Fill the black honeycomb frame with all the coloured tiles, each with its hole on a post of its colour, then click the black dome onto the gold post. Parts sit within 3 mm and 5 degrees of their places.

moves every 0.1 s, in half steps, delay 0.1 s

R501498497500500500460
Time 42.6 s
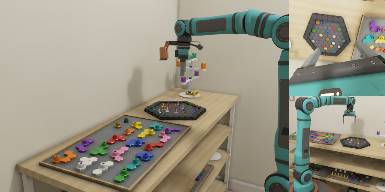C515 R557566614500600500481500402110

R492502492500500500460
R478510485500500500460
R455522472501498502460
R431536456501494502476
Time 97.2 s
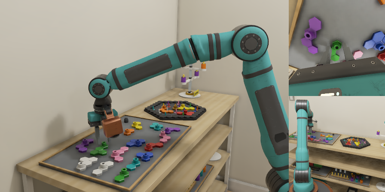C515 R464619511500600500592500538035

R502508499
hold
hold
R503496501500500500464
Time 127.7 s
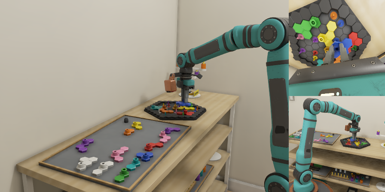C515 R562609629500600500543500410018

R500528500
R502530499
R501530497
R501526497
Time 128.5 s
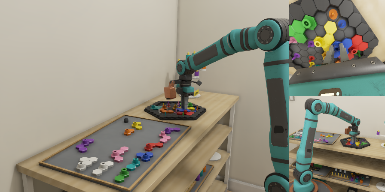C515 R562619630500600500543500410018

hold
hold
R501500497500500500510
R501500497500500500508
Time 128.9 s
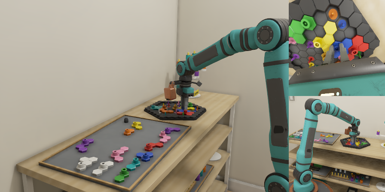C515 R562620630500600500543500410018

hold
hold
R502494499
R502478499
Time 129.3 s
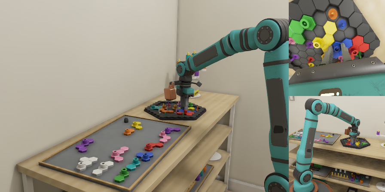C515 R562621629500600500543500410026

R500462496
R493450488
R479450476500500500510
R455458456500498500500
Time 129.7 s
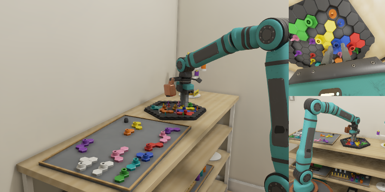C515 R561614628500600500543500410026

R432464434
R418474418500494500500
R414482413500492500500
R412492412498488501500
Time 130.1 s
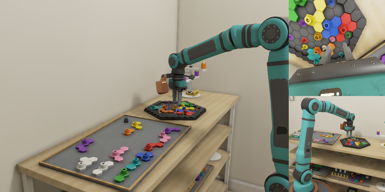C515 R548608616500600500546500411036

R412496412499484503500
R409500411499482503500
R411500410501482502500
R409500411500482500500
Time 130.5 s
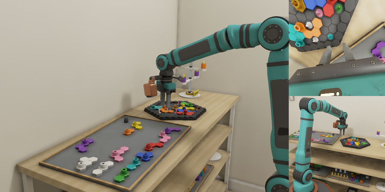C515 R531608600500600500554500416036

R409500411498482501500
R409500411498482501500
R411500410498482501500
R411500410498480501500
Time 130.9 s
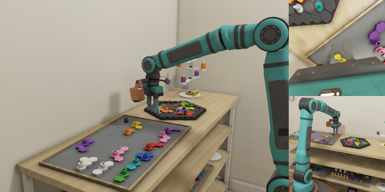C515 R513608583500600500564500423036

R409498411499480503500
R409498411499482503500
R409498411500482500500
R410496413500482500500
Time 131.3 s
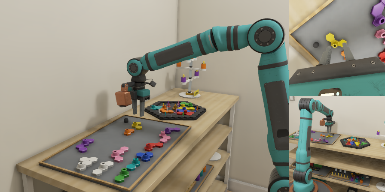C515 R496608567500600500573500432036

R410498413498482501500
R412496412499482503500
R411496410499482503500
R411494410500482500500
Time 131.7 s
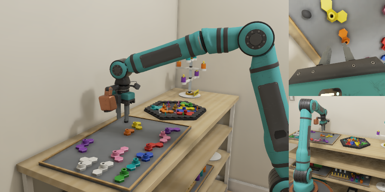C515 R479608550500600500581500441036

R410494413498484501500
R410496413498488501500
R412498414498492501500
R412502414
